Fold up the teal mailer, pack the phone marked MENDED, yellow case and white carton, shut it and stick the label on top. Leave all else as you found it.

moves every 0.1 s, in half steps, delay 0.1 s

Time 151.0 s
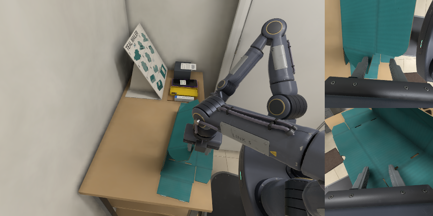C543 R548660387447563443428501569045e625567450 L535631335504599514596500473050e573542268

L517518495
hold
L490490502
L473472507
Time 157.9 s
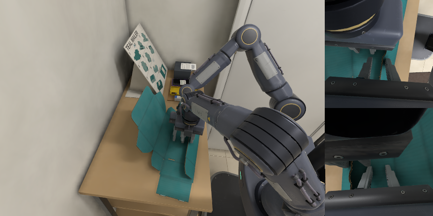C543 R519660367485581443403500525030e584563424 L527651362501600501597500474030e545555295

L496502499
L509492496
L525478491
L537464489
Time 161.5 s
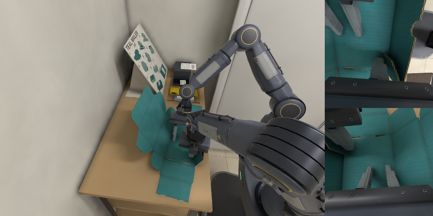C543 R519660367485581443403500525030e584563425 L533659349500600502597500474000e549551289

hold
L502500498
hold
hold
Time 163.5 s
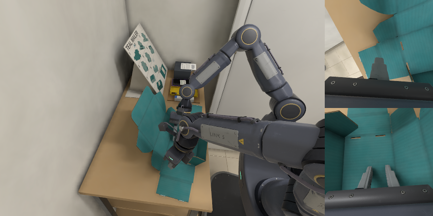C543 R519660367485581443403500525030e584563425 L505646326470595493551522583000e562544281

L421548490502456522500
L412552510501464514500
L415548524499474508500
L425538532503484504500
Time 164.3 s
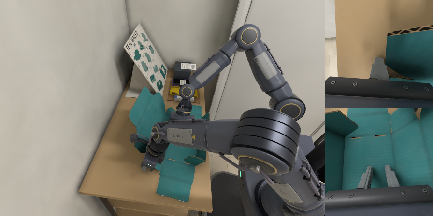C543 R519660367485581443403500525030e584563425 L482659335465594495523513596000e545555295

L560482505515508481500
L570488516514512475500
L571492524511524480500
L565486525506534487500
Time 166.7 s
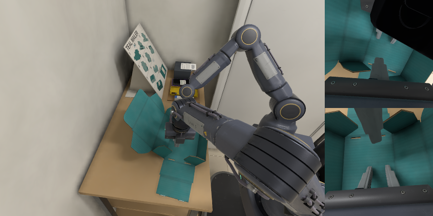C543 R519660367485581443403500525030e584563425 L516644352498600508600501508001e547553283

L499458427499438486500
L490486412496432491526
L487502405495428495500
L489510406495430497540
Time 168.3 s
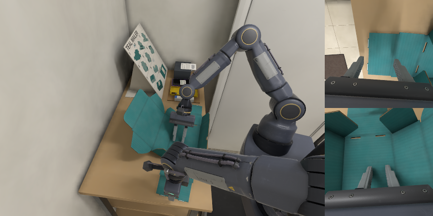C543 R519660367485581443403500525030e584563425 L511658313502600505526494596070e555550270

L500528502
L500512502
hold
hold
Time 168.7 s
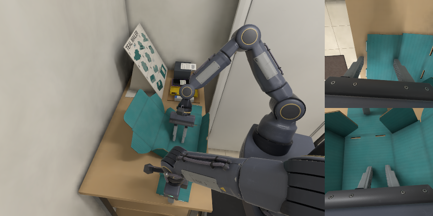C543 R519660367485581443403500525030e584563425 L511662314502600505527495596070e553551271

L504502509
L505498517
L505498517
L502498510
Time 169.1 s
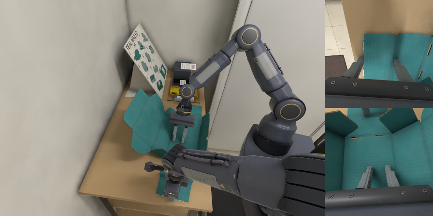C543 R519660367485581443403500525030e584563425 L511661315502600504527495596071e552551272

L501492508
L503486508
L503480508
L503478508
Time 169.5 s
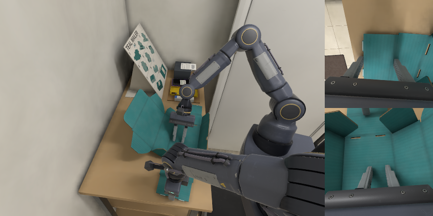C543 R519660367485581443403500525030e584563425 L511660316501600504527495596071e553551272

L501488506
L501502504
L500512500
L500512498
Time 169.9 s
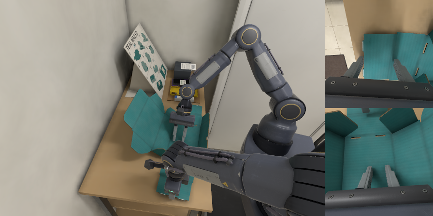C543 R519660367485581443403500525030e584563425 L511659316502600505527495596070e554550271

L500510498
L500506498
L500506498
L500506500
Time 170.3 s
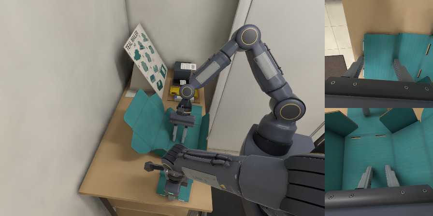C543 R519660367485581443403500525030e584563425 L511661315502600505527495596070e553551271

L503504506
L504500509
hold
L503498508
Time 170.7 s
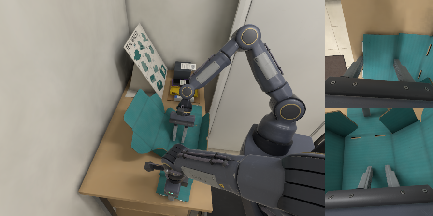C543 R519660367485581443403500525030e584563425 L511662316501600505527495596071e552551272

L503490508
L503480508
L504468509
L504460511
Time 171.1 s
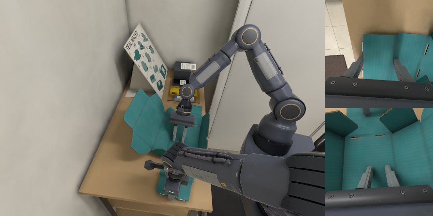C543 R519660367485581443403500525030e584563425 L511658316501600504527495596071e554550271

L507452517
L508444523502500500493
L509444529
L510446535500500500487
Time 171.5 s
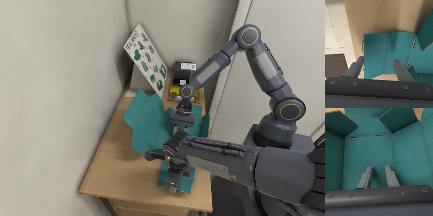C543 R519660367485581443403500525030e584563425 L512647320502600505527495596070e559547271

L512448543
L513450550502500500484
L517458558
L518464568502500500494
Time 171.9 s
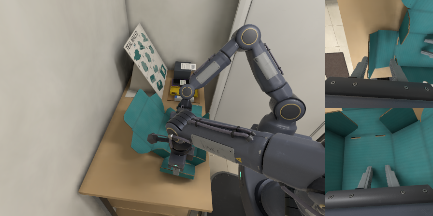C543 R519660367485581443403500525030e584563425 L515638328502600505526495596051e561546273

L522472573
L522482575
L519490570
L517496562
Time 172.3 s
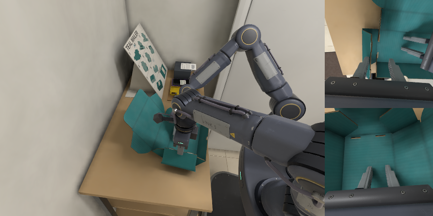C543 R519660367485581443403500525030e584563425 L519632345502600505526495596045e558546281

L514502554
L512508545
L510508533
L506506521
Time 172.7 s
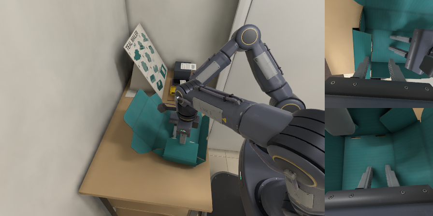C543 R519660367485581443403500525030e584563425 L522633355502600505526495596045e555547287

L504504509
L500498500
L499482492
L497464484
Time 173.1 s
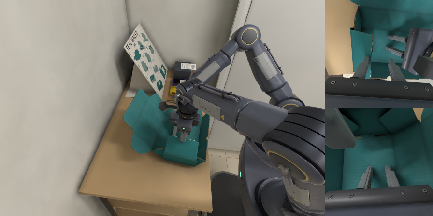C543 R519660367485581443403500525030e584563425 L522633357502600505526495596045e555548289

L496452478
L494452479
L497468484
hold
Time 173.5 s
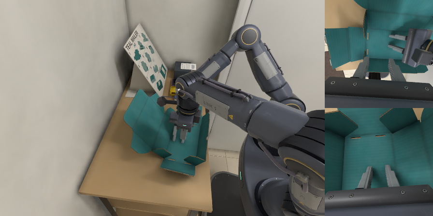C543 R519660367485581443403500525030e584563425 L521623352502600505526494596045e559545284

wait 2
L500500500
R504524497
R502524491
R501524482
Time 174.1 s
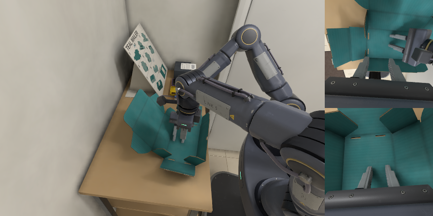C543 R519660367485581443403500525030e584563425 L521623352502600505526495596045e559545284

R497524474
R497522470
R498522468
R499518470 L500500498500506502497
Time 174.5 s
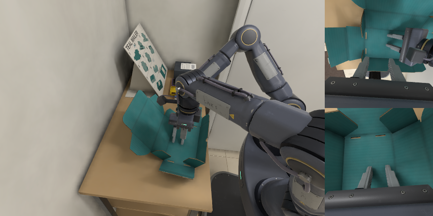C543 R518660364485581444403499526030e582563422 L521623353502600505526495596045e559545284

R503496485502500500500 L497508496507528505500e495504483
R511470506506500497490 L493518495514554508500
R523442536516500497500 L495522493516566509500
R537428567526500495483 L497522494516568509493
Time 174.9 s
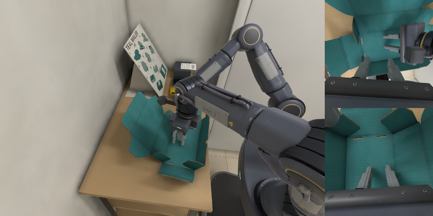C543 R519656364486584447403500525030e583561420 L519626352500599511552490585042e558546281

R547430577533500492500 L497522496516568509500
R555434579539500489489 L495524497516568509497
R569450577539500489500 L495524495516568509500
R583470574537500489494 L495526497516568509500
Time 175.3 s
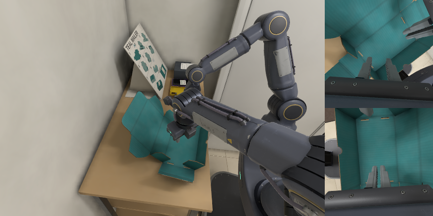C543 R531640382492596472403499525006e603546414 L518631351503597524590487542032e555549274

R591492567531502490500 L501538504516564511500
R600506555527500491500 L506554513518560511500
R605516532523500494500 L511570524518554511500
R603526510519500494500 L514584532519548513500
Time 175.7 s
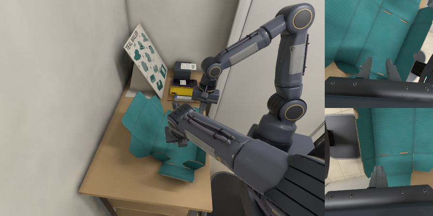C543 R552641394497600492403499526000e618541412 L519643354509594534600492497032e547555271

R584546503513500496500 L516584532516538511500e442552503
R556558506509500496500 L513570524514526508500
R530542507 L507554515507516505500
R513514502 L503538506503506504500
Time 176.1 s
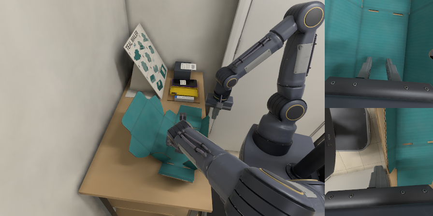C543 R564650395500600500403500526000e622540412 L521657359511591541597499476032e539563271

L504528501
L502522500
L502524500
hold
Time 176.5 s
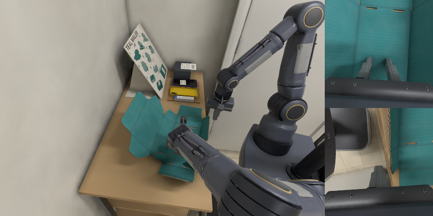C543 R565651394500600500403500526000e621540412 L521660359511590541597501474032e536566272

hold
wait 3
R498500502
hold
hold
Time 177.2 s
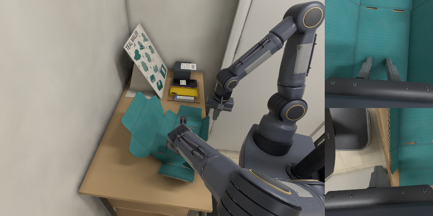C543 R565651395500600500403500526000e621540412 L521660359511590541597500474032e536566272

hold
R481522509504500520500
R464542517505500536500
R454530517495500529500
R448506514484500513500
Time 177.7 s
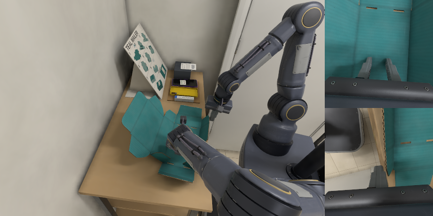C543 R560656397484599501405485525000e620541412 L521660359511590542597500474032e536566272

R436502506483500505500
R436506493484498499500
R439506477486498492500
R446504463491498485500 L502524500500500500500
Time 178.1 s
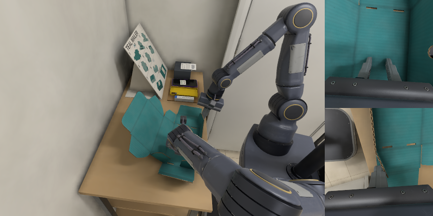C543 R547654398481597489405484527000e612544416 L521660359511590541597500474032e536566272

R454500458494498481500
R464498458496498480500
R478502459504500487500
R493508461509500492500
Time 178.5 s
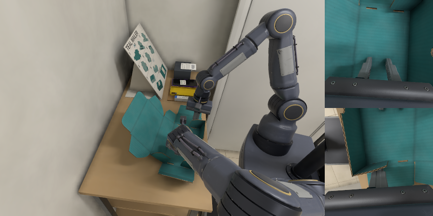C543 R539655389494599485403498526000e599547413 L521660359511590542597500474032e536566272

R504512465513500494500
R510514468513500496500
R517514469514500497500
R518514474514500497500e489494459
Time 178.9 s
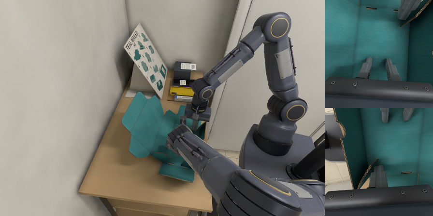C543 R540657381499600495403500526000e594547406 L521660359511590542597500474032e536566272

R513508483
hold
R502500502500500500500
hold
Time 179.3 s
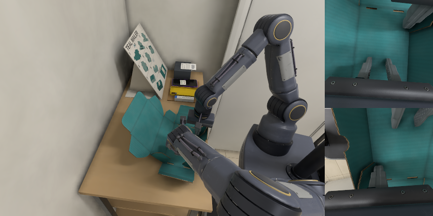C543 R542659378500600500403499526000e594547402 L521660359511590542597500474032e536566272

R498498500
R480484502496500499500
R464464503492500499500
R472438511496500501500
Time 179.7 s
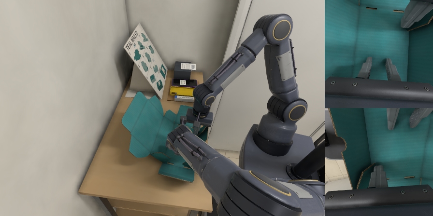C543 R539656378500600498403500526000e593547403 L521660359511590542597500474032e536566272

R493422520502504500500
R503424530504516501500
R505442540506532501500
R500466547506552501500
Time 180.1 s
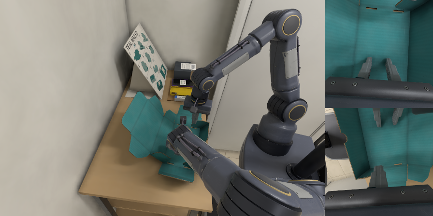C543 R537641383499600500406499534000e600544405 L521660359511590542597500474032e536566272

R493488548505566503500
R487502551505572507500
R484506556506574509500
R483512560506572513500
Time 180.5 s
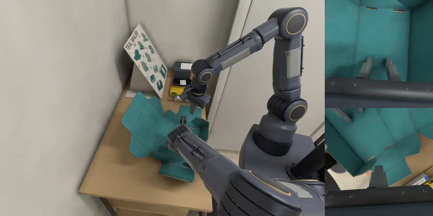C543 R535639394497600505433494574000e604542405 L521660359511590542597500474032e536566272

R479520565509570517500
R474528572512570520500
R469532573512568522500
R458538569514562520500
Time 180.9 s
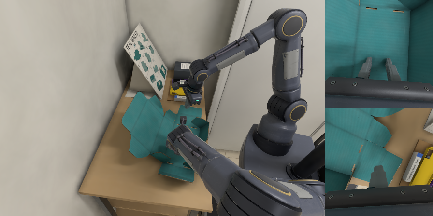C543 R529644410488598517488481597000e601543402 L521660359511590542597500474032e536566272

R444546559513554516500
R427554544512544512500
R414556532510534508500
R415546513503520506500
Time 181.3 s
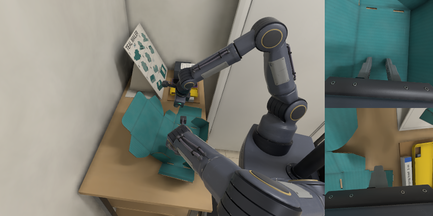C543 R516654420487595529521474594000e588549398 L521660359511590542597500474032e536566272

R426532497495510505500
R459512475481502506500
R490498459471496507500
R521484460473496509500
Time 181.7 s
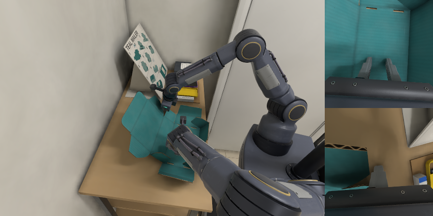C543 R504659417485597519527485595000e577557400 L521660359511590542597500474032e536566272

R539478467477496508500
R547480457479496506500
R547488445478496502500
R545492433480496500500
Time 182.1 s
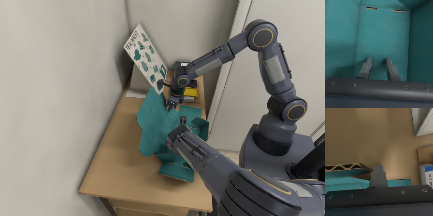C543 R512653411479598504526502596000e588551406 L521660359511590542597500474032e536566272

R541496425483496495500
R531504425491498494500
R522510429499500492500
R510518443505500493500
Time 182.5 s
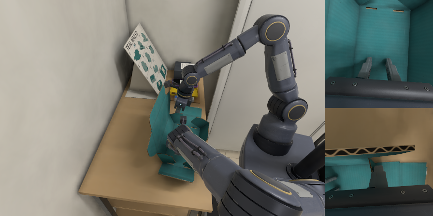C543 R519651397482598496526509596000e592548404 L521660359511590542597500474032e536566272

R499520451505498493500
R489520463505498495500
R484524470506500497500
R482526477506500497500
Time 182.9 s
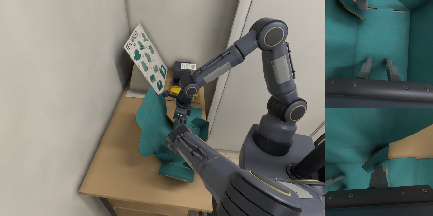C543 R517655389485599500526504597000e588549399 L521660359511590542597500474032e536566272

R482524481506500497500
R488516490504500499500
hold
hold
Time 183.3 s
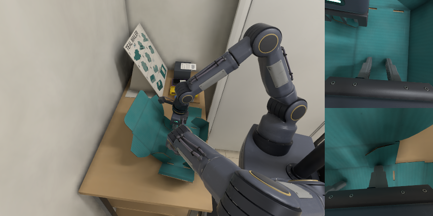C543 R514659386487599503526500597000e582552394 L521660359511590542597500474032e536566272

hold
R518490487496500499500
R536476477491500498500
R541458482489498494500
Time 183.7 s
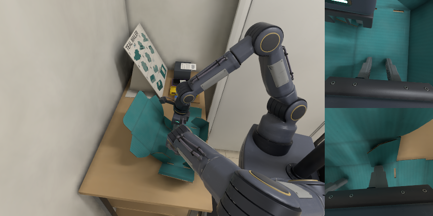C543 R518657383487599501526503596000e586550394 L521660359511590542597500474032e536566272

R537444493490498492510
R532428508490500488506
R529424525492500487516
R532442553494500489500
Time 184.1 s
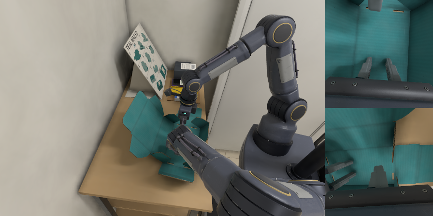C543 R525642385495600493526508596010e595545400 L521660359511590542597500474032e536566272

R536468575499500492523
R541490590501500496500
R542504594504500497539
R537522591
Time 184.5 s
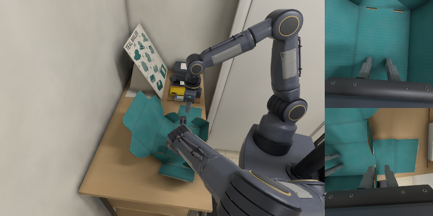C543 R533639403499600494526507596040e603543407 L521660359511590542597500474032e536566272

R530540584502500500530
R524562577
R520570565
R513548538
